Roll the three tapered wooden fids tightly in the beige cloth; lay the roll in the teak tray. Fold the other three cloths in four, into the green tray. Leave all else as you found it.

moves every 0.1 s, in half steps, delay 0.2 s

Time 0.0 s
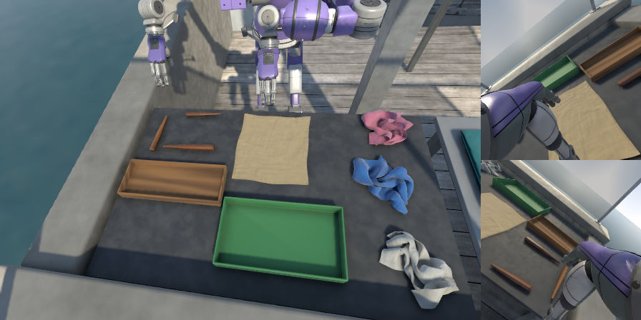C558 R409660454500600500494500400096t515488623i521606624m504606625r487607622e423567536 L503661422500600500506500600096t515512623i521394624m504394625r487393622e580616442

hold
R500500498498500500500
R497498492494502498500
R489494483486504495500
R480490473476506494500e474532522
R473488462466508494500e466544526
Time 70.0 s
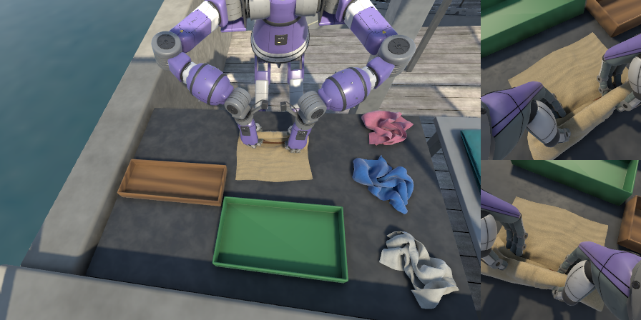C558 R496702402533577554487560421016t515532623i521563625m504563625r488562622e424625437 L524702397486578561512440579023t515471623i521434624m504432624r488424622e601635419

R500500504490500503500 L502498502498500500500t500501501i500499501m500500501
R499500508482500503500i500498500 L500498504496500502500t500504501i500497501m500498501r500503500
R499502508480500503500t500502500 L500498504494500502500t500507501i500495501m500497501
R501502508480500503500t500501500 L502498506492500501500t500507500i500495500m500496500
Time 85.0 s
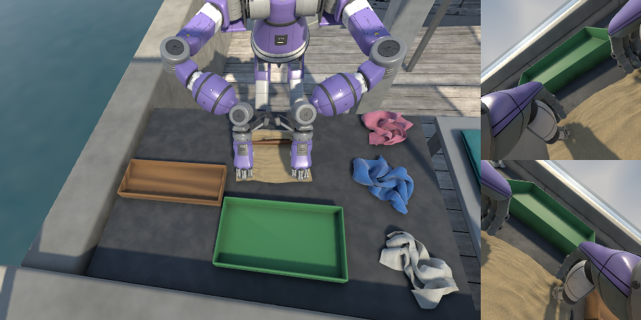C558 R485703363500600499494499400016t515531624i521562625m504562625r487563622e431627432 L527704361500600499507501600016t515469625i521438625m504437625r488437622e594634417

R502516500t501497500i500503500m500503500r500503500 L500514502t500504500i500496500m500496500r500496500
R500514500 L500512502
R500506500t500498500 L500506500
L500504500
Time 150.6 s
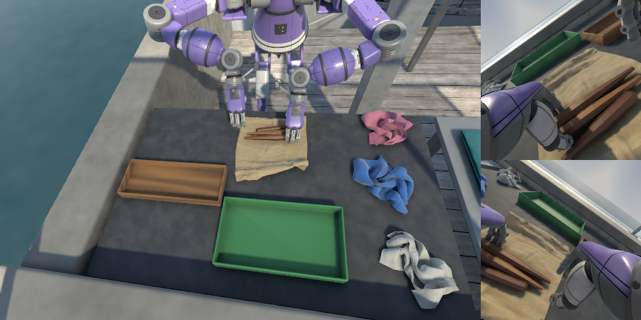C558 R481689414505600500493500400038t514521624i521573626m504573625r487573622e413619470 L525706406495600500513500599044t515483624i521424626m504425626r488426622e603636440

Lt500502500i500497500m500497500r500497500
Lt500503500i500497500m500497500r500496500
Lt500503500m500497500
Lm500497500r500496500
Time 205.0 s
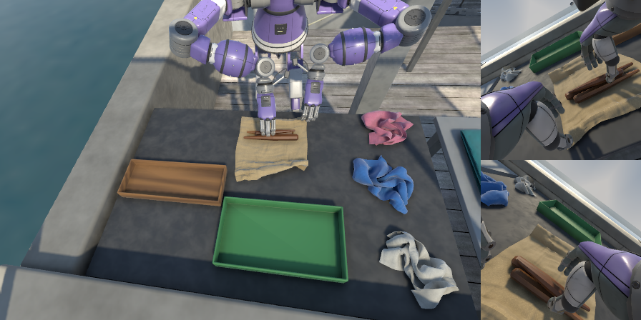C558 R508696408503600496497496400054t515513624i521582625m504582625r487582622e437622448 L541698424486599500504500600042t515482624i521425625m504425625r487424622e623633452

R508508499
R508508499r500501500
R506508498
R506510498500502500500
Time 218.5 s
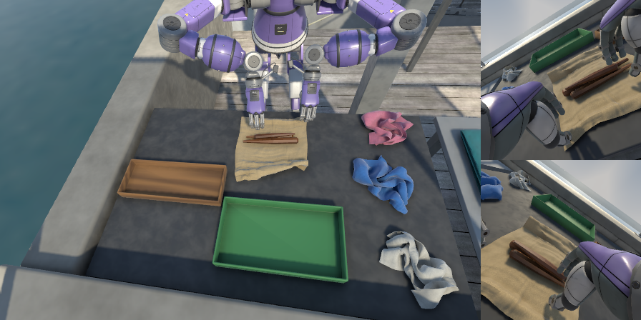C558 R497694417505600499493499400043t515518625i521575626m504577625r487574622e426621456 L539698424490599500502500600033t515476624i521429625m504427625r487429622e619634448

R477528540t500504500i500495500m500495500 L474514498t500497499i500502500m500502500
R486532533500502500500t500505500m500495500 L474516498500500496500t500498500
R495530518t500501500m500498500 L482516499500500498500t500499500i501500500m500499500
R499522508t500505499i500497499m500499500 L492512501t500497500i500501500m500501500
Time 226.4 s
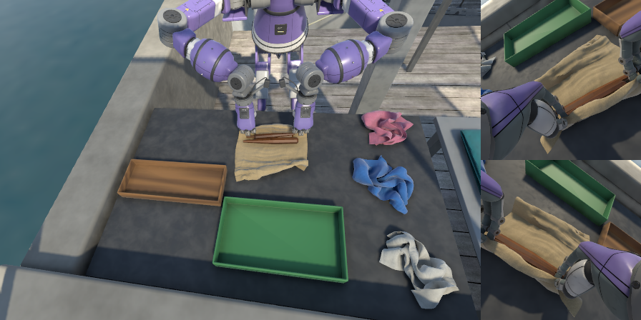C558 R490693408509592539491540409000t517547621i522558626m504553624r487552622e430616453 L531693405496592540502460592000t517453621i523441625m504445624r487448622e602628438

hold
R500500500
hold
hold
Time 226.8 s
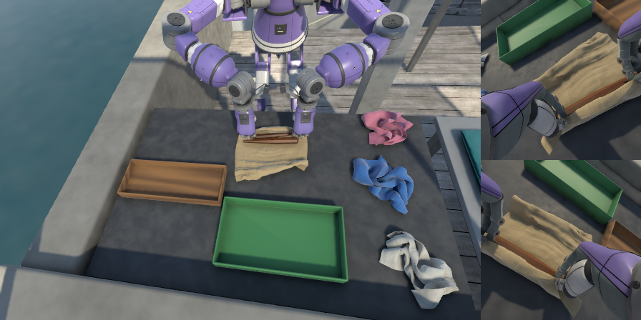C558 R489694404509588546492546412000t517547621i522558626m504553624r487552622e432617452 L531694402496588546502454589000t517453621i523441625m504445624r487448622e600628437

hold
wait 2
R500500496502500500500 L500502496502500498500
R501502492504500500500 L501504492504500498500
R499506488504500498500 L499506490504500500500
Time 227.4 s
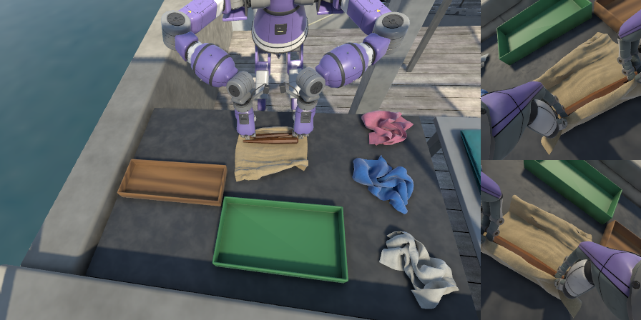C558 R489694404509589546492546412000t517547621i522558626m504553624r487552622e432617452 L531694402496589546502454589000t517453621i523441625m504445624r487448622e600628437

R499508488504500498500 L499506490504500500500
R499508488 L499506490
R499506488502500500500 L501506490502500500500
R499508488 L501508490
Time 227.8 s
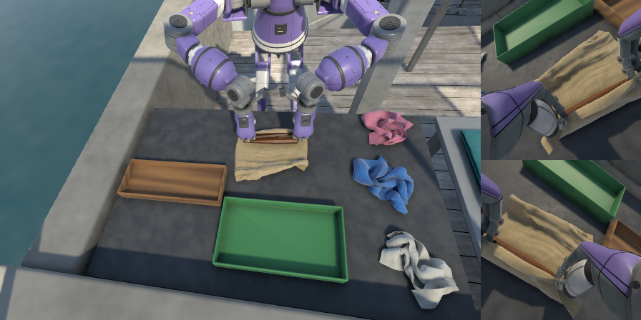C558 R489695402510587548492549413000t517547621i522558626m504553624r487552622e434618451 L531695400496587549502451587000t517453621i523441625m504445624r487448622e598628436

R501510488 L499508490
R501510490 L499508490
R499512492 L499508492
R498512494 L500508494
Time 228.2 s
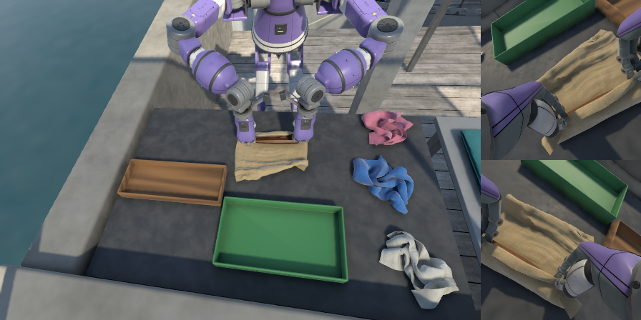C558 R489697400510587549492550414000t517547621i522558626m504553624r487552622e435620449 L531696398496587550502450587000t517453621i523441625m504445624r487448622e596630436

R500512494 L500508494
R500510494 L500506494
R500506496 L500504496
hold
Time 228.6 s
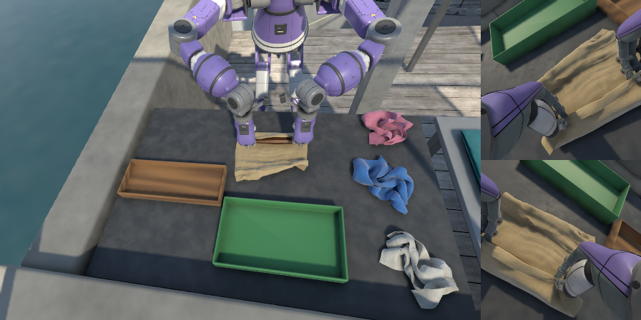C558 R489700398510587549492550414000t517547621i522558626m504553624r487552622e437621449 L531698397496587550502450587000t517453621i523441625m504445624r487448622e595631436

L500502500
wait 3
R498502498t501514494i498486495m501497499 Lt501486494i497514495m500505498
Rt500512495i499487495 L500500498t500488494i497513495
R500502496t500507497i499490496m500499499r500502500 L500502496t500493497i498511497m500503499r500499500
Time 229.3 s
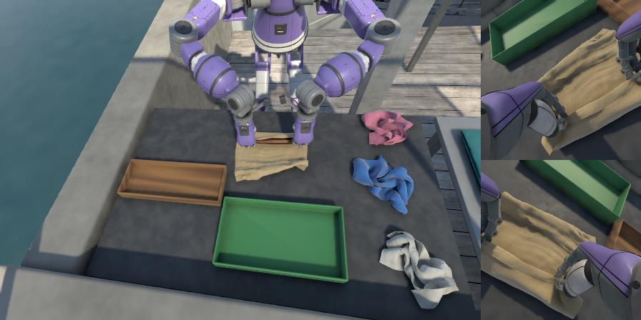C558 R489700398510587549492550414000t517547621i522558626m504553624r487552622e437622448 L531699396496587550502450587000t517453621i523441625m504445624r487448622e595631436

Rt499496501i500496498m500502500r500505500 L500502496t499504501i499504499m500499500r500495500
R500502496t498489503i499500500m500505501r500508500 L498502496t499511503i500500499m500496501r500493500
R498502496t498487503i499501500m500505501 L498502496t499512503i500499500m500495501
R498502494t498486502i499503500m500507501r500506500 L500502494t499513502i500496500m500494500r500495500
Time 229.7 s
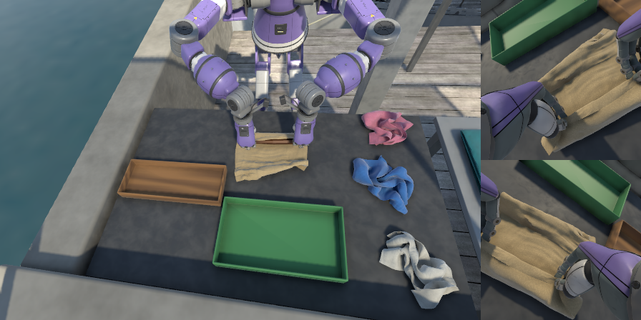C558 R489700397510587549492550414000t517547621i522559626m504554624r487552622e437622448 L531699396496587550502450587000t516454622i521442626m504446625r487447622e595631436

R500500494t500494501i500502500m500503500r500503500 L500502494t500506501i500497501m500497500
R500500496t500496500i500503500m500503500r500504500 L500502496t500504500i500496500m500496500r500496500
R500502496i500503500m500502500 L500502496i500498500m500498500
R500502496t500498500i500504500m500503500r500503500 L500502496t500503500i500497500m500497500r500496500
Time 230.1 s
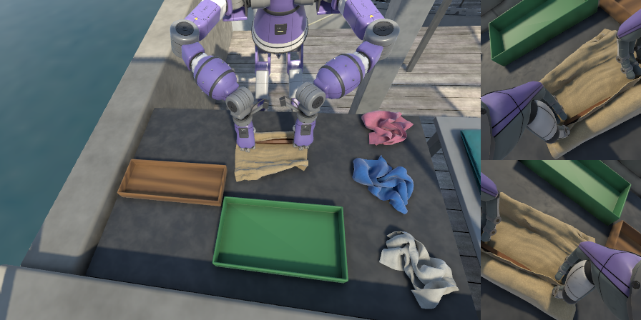C558 R489701396510587549492550414014t515532624i521560625m504561625r487561622e438623448 L530699395496587550502450587014t515468625i521440625m504439625r487440622e594631436

R500502496t500498500 L500502496t500502500r500498500
R500500496t500498500i500502500m500502500r500502500 L500502496t500502500i500497500m500497500r500497500
Lm500498500
R500500498 Lt500501500i500499500r500499500
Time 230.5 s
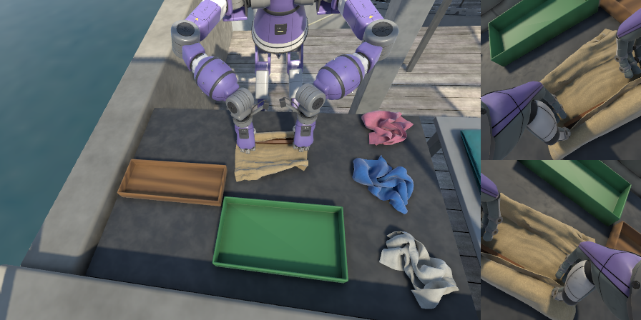C558 R489701395510587549492550414019t515530624i521564625m504564625r487564622e439623447 L531700394496587550502450587019t515470625i521436626m504436625r487436622e593632435

hold
hold
L500500498
hold
hold
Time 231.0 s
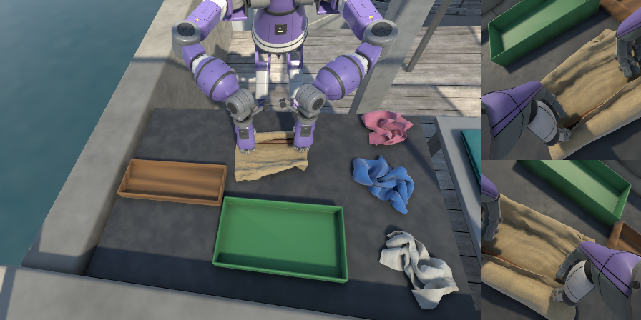C558 R489701395510587549492550414021t515529624i521565625m504565625r487566622e439623447 L530700394496587550502450587022t515471624i521435626m504434625r487434622e593632435

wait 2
R498490494496500500500t500498500i500502500m500502500r500502500 L498490494496500500500t500502500i500499500m500499500r500499500
R499480486492498501500t500497500i500503500m500503500r500503500 L499478486492500499500t500503500i500498500m500498500r500498500
R500472478484496501500t500496500i500504500m500504500r500504500e498480500 L500472478484500501500t500504500i500496500m500496500r500496500
R500474472478496502500m500502500r500502500e494480504 L500476474478498500500t500502500i500498500m500498500r500498500
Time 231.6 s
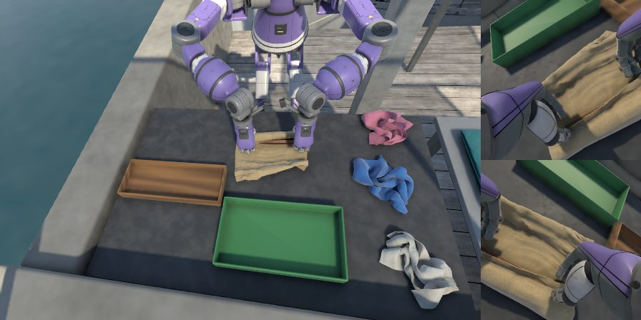C558 R488700394510588547492548413023t515528624i521566625m504566625r487567622e439623447 L530699392496588548502452588023t515472624i521434626m504434625r487434622e593632435

R500478468474498502500t500496500i500504500m500503500r500503500e492482505 L498480472474498500500t500504500i500496500m500496500r500496500
R500484468474498500500e494488504 L496484472474498500500t500502500i500498500m500498500r500498500
R498488466474498500500t500497500i500503500m500503500r500503500 L496490472474498500500t500504500i500496500m500497500r500496500
R499492464474498502500m500503500r500503500 L498492470474498500500t500502500i500498500r500498500
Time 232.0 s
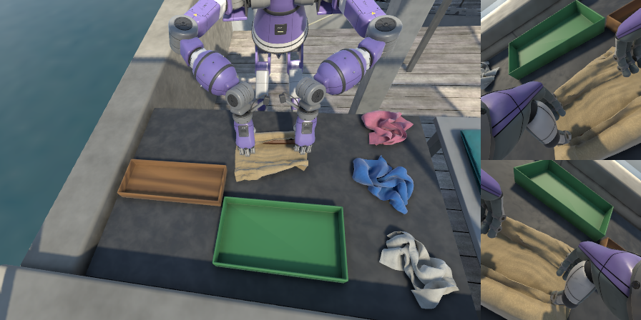C558 R488695387507594533494533406031t515524624i521570625m504570625r487570622e438619448 L530694386496594533502467594031t515476624i521430626m504430625r487430622e595629435

R499500460474498502500t501498500i500502500 L498500466474498500500t500503500i500497500m500497500r500497500
R497504454474498500500t501497500i500502500m500502500r500502500 L499502462474498500500m500498500
R497508452476496500500 L497506462476498500500m500498500e492502497
R497512452476496500500m500501500 L497510462476498500500
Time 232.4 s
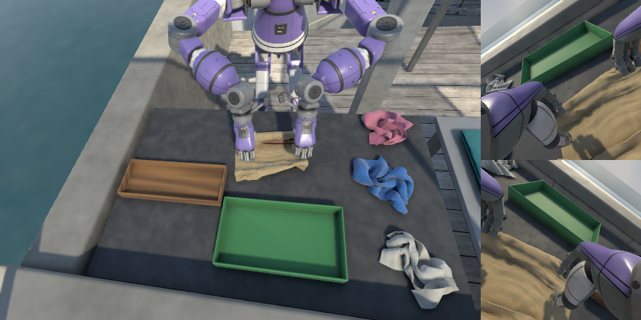C558 R488694378506599514495515401036t515521624i521573625m504573625r487573622e437619448 L529693378495599514500486599037t514479624i521427626m504427625r487426622e595628436

R497522462476498500500 L498520466476498500500
R498532470478500500500 L500530474478500500500
R501542484484500501500e506528498 L499538486484500499500
R501548492e508526499 L500546494490500499500
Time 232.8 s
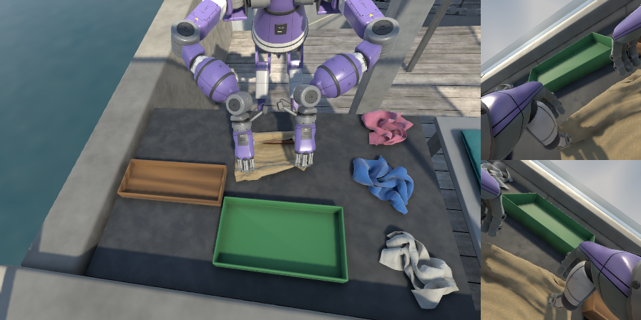C558 R487698368505600497497497400040t515519624i521574625m504574625r487574622e438623448 L529696370494600497499503600039t514480624i521426626m504426625r487426622e594630435

R498540498496500500500 L500540498
R500528500 L500526500
R500512500 L500512500
hold
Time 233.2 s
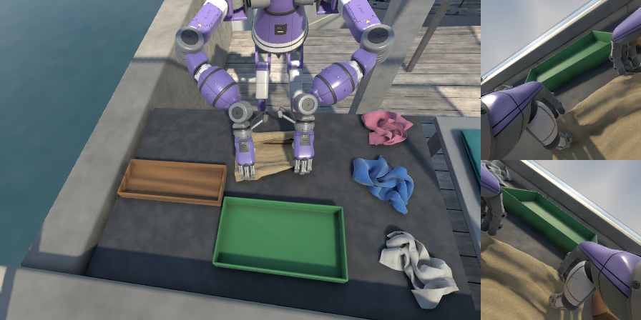C558 R487706366505599491497491400040t515519624i521574625m504574625r487574622e440629447 L529704368495599491499509600039t514480624i521426626m504426625r487426622e593636436

R500500500
hold
Rr500499500 Lt501500500i500501500m500501500r500501500
Rt500506500i500497500m500498500r500494500
Rt500511498i500494499m500497499
Rt501514498i500492499m500496499
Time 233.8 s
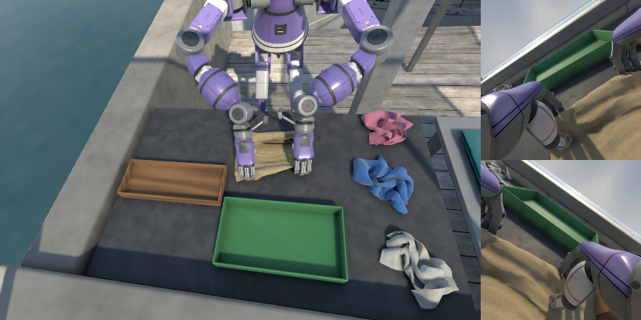C558 R487707366505599491497491400040t515519624i521574625m504574625r487574622e440630447 L529705368495599491499509600039t515480624i521426626m504426625r487426622e593637436

Rt501513497i500492498m500495499r500497500 Lt500497500i500502500m500503500r500502500
Rt501510498i500494499m500495500r500497500 Lt500494499i500504499m500501499r500506500
R500500502t500503500i500497500r500496500 Lt500498500i500502500m500502500r500502500
Rt499498501i500500501r500496500 Lt500495499i500504499m500502500r500505500
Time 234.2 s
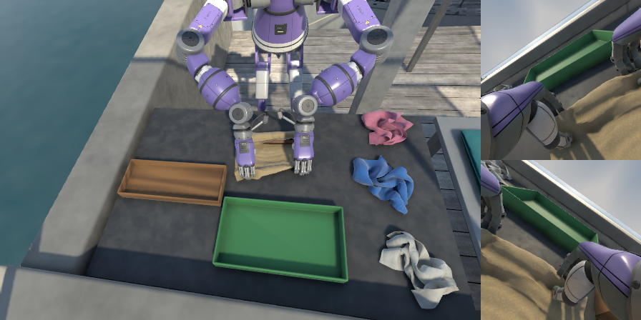C558 R487707366505599491497491400018t516534622i521565624m504569624r487568622e440630447 L529705368495599491499509600036t515479624i521428626m504428625r487427622e593637436

Rt499496502m500499500r500496500 Lt500501500i500499500m500501500r500498500
Rt499496501m500499500 Lt500499500i500501500m500502500r500501500
Rt499496501i500501500r501500500 Lt500499500i500501500m500501500r500504500
R500502500t500494501i500503501m500501501r500504500 Lt500491498i500506499m500502499
